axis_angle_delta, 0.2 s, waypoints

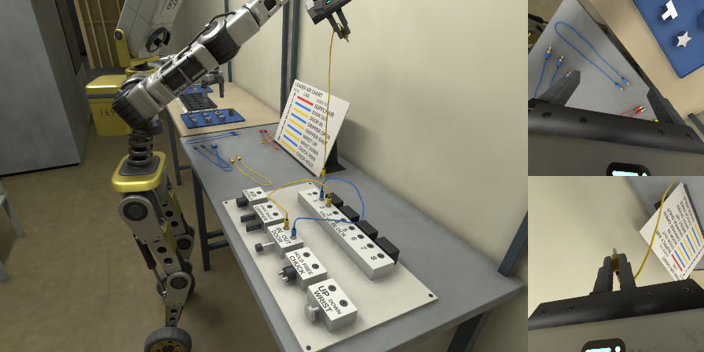R 648 -171 1410, 61 19 -77, -79 29 -55, 11. L 260 440 1067, 0 0 -100, 64 77 0, 110. Base. Camera 282 -1121 1491, 12 86 -49, 99 -14 0

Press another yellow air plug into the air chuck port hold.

right position: 2.1 -1.9 -3.6; rotation: 0.78 0.56 -0.28 1.9; gripper: 0.0
base: 0.0 0.0 0.0
